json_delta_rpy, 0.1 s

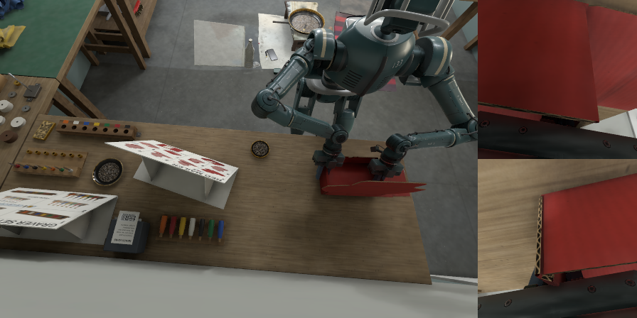R 469 -127 26, 54 -1 -84, -5 100 -5, 20. L 487 110 19, 55 1 -83, -1 100 1, 3. Base. Camera 773 -484 906, -38 -1 -93, -7 100 2

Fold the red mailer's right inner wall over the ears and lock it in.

{"right": {"grip": 0.17}, "left": {"grip": 0.04}}
